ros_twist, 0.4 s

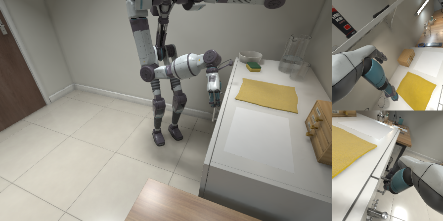R 621 63 777, 19 18 -97, 70 -72 0, 0, tips 22 48 153, 30 63 154, 6 72 155. L 668 263 1326, 17 2 -99, -98 -14 -17, 119, tips 22 14 152, 30 -130 154, 6 -130 154. Camera 1300 -513 1333, -76 30 -58, 38 93 -2

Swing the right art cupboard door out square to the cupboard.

right_twist: {linear: {x: -0.007, y: -0.009, z: -0.001}, angular: {x: 0.00, y: 0.00, z: 0.02}}
right_gripper: {position: 0.000}
right_thumb: {thumb_x: 0.002, thumb_y: 0.030, thumb_z: -0.013}
right_index: {index_x: -0.002, index_y: -0.018, index_z: -0.007}
right_middle: {middle_x: 0.000, middle_y: -0.008, middle_z: -0.003}
left_twist: {linear: {x: 0.000, y: 0.000, z: 0.000}, angular: {x: 0.00, y: 0.00, z: 0.00}}
left_gripper: {position: 0.119}
left_thumb: {thumb_x: 0.000, thumb_y: 0.000, thumb_z: 0.000}
left_index: {index_x: 0.000, index_y: 0.000, index_z: 0.000}
left_middle: {middle_x: 0.000, middle_y: 0.000, middle_z: 0.000}
